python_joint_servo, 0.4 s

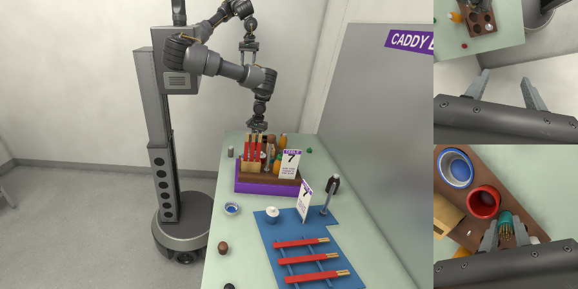R joints 73 -7 -116 72 -62 -8 116, 460 14 883, 0 0 -100, -81 58 0, 27. L joints 128 38 -105 130 -77 28 -120, 410 240 1282, 1 -1 -100, -86 51 -1, 60. Torso joints 917. Base. Camera 212 -1096 1507, 1 86 -51, 100 -1 0
right.servo_j([1.278, -0.120, -2.033, 1.249, -1.078, -0.145, 2.019])
right.gripper.move(0.027)
left.servo_j([2.226, 0.663, -1.834, 2.271, -1.349, 0.481, -2.088])
left.gripper.move(0.060)
torso.move(0.917)
base.move(0.000, 0.000, 0.000)

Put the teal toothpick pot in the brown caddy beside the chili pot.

right.servo_j([1.257, -0.126, -2.044, 1.216, -1.062, -0.148, 1.997])
right.gripper.move(0.022)
